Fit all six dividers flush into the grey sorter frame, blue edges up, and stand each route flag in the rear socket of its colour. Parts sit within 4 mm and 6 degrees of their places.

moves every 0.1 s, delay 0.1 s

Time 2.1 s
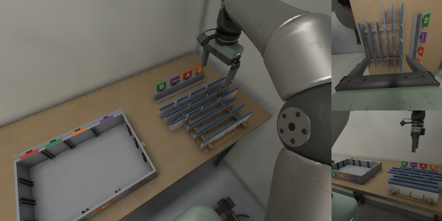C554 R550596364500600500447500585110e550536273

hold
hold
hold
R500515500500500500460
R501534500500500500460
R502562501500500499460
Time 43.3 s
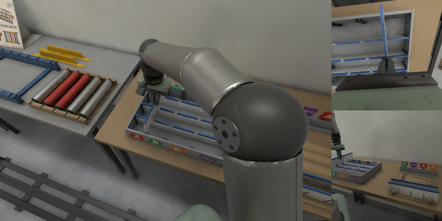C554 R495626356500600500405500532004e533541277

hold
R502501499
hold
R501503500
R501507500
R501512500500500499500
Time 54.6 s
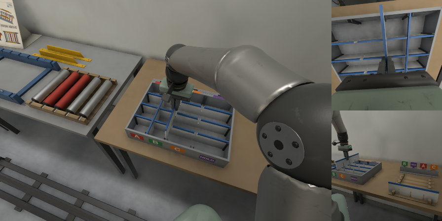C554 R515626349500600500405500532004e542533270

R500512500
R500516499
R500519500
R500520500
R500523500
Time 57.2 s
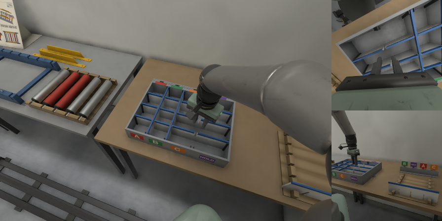C554 R540632333500600501422499563028e549525256

R546500471500518500500
R546499471500518500500
R546500471499518500500
R546500470499518500500
R546500470500518499500
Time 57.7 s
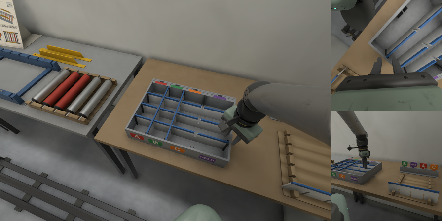C554 R566632316499600500449499586028e554520243

R547500470500518499500
R547500470499519500500
R547500471499519500500
R546500470500518499500
R546500470500518499500
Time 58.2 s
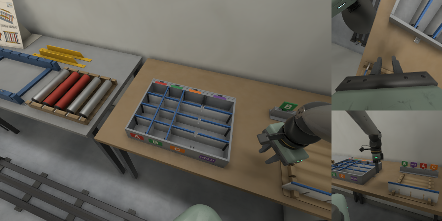C554 R592632300499600500483500599028e557519236

R547500470500518500500
R546500472499518500500
R544500472499517500500
R541500474500516499500
R534500479500513499500
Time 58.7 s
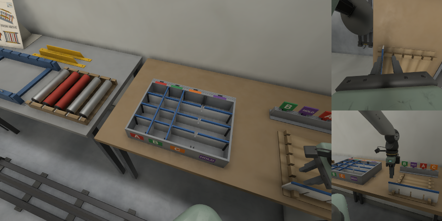C554 R617632283499600500517500599028e563519235

R524500485500510500500
R514500491500506500500
R506500496
R502500499
hold
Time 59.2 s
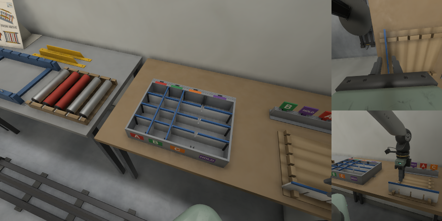C554 R629632276500600500532500595028e567520236

hold
hold
R504506499
R509513497
R514521495
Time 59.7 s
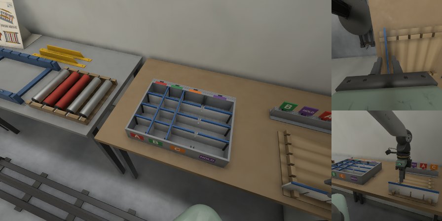C554 R631633275500600500532500595028e568521237

R517526494e518510520
R515525496499501499500e516510518
R509519498e512507511
R504510498e507504505
R501504499e502501502
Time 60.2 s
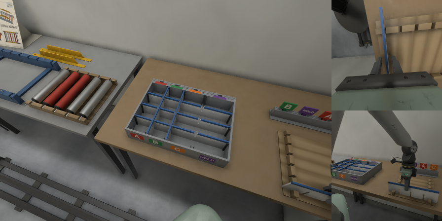C554 R637645273500600499533501594028e576525245

hold
hold
R500500500500499500472
hold
hold
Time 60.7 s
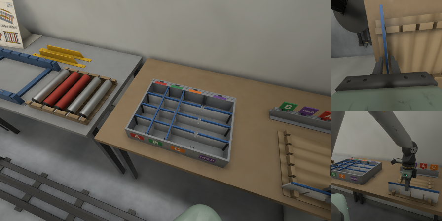C554 R637646273501600499532500595006e577526245

hold
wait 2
R500495500
R500487500
R500472500
R500460501
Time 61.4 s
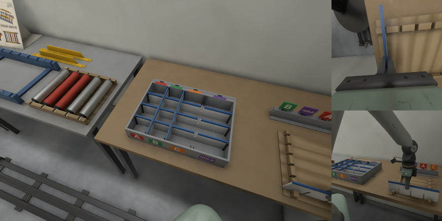C554 R637643273501600500532500595004e576525244

R498458501
R495464503500498500500
R487476509500494501500
R478488516500490501500
R469496522500485500500
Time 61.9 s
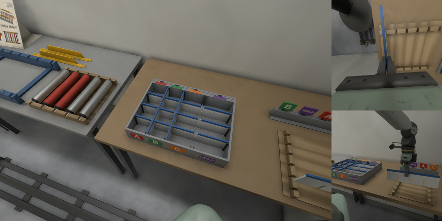C554 R634624275500600500528500596004e567520235

R462499526500482500500
R459500528500482500500
R459500528500481500500
R459500528500481500500
R459500529500481501500
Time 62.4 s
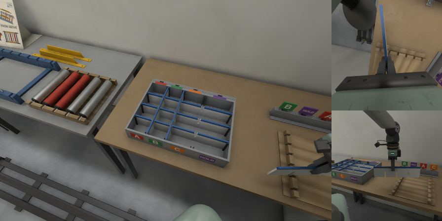C554 R614623289501600500496500600004e560518233

R459500529500481501500
R459500528501481500500
R459500528501481500500
R459500528500482501500
R458500529500482501500
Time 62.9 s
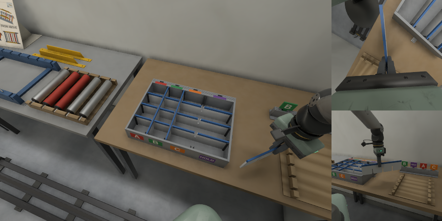C554 R591623305501600500460500592004e556518235

R459500528500481500500
R459500528500481500500
R459500529501481500500
R459500528501481500500
R459499528500481500500
